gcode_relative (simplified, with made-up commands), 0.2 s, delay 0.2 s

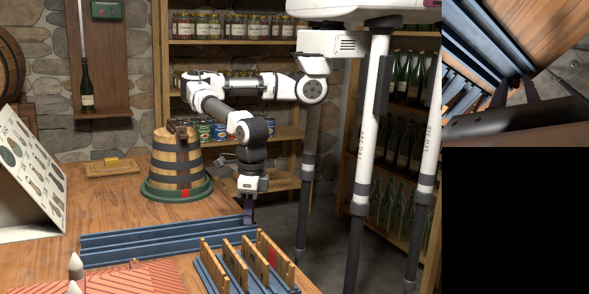R 552 268 44, 0 0 -100, -53 -85 0, 32. Base. Camera 935 1109 502, -33 -90 -29, -94 33 2

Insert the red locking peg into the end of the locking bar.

G91 G1 X0.0 Y0.0 Z0.0 A0.0 B0.0 C0.0 S0.0
